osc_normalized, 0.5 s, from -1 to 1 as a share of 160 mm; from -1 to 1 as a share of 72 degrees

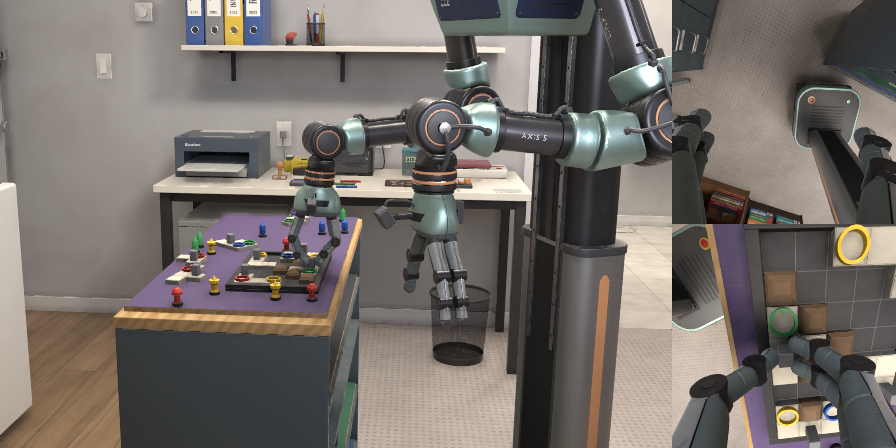R 318 -240 49, 8 -2 -100, 92 -37 9, 8, tips 0 -12 145, 12 12 147, -12 14 146. L 302 301 128, 0 0 -100, 0 -100 0, 126, tips 0 75 145, 12 -74 147, -12 -74 147. Base. Camera 748 1300 464, -29 -93 -21, -96 30 1

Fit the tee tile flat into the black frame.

[-0.001, -0.001, -0.002, 0.000, 0.000, 0.000, 0.75, 0.000, -0.056, 0.011, 0.000, 0.050, 0.012, 0.000, 0.047, 0.009, 0.000, 0.000, 0.000, 0.000, 0.000, 0.000, -1.00, 0.000, 0.000, 0.000, 0.000, 0.000, 0.000, 0.000, 0.000, 0.000, 0.000, 0.000, 0.000]
